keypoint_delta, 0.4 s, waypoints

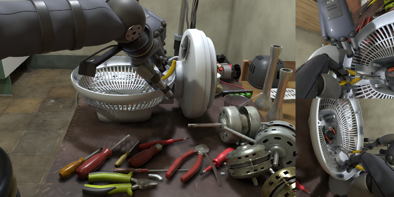R 39 271 589, 61 79 10, -29 10 95, 60, tips 15 10 124, 24 84 125, 7 84 125, -10 40 66, -22 39 60. L 16 245 709, 27 93 25, -64 -2 77, 3, tips 15 -38 123, 23 -53 124, 6 -59 126, -10 -43 56, -22 -42 51. Camera 396, 1 45 89, 100 -2 0

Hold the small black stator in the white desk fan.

R497493496490506542500494493t500514500i500487500m500487500r500500500l500500500 L495497505503501489497500496t499489496i500501500m499510495r500500500l500500500
